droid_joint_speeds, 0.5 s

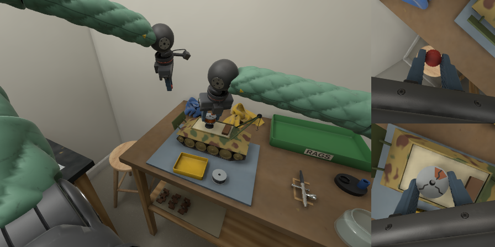R joints 93 3 -82 103 -104 84 55, 620 322 144, 26 27 -93, 72 -70 0, 46. L joints -1 128 -2 121 -77 58 158, 628 545 222, 30 17 -94, -76 -55 -34, 25. Torso joints 482. Camera 130 61 481, 65 51 -56, 62 -79 0

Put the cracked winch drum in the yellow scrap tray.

[0.06, 0.00, 0.08, 0.18, 0.09, 0.08, 0.09, 0.67, 0.00, 0.00, 0.00, 0.00, 0.00, 0.00, 0.00, 1.00, 0.000]
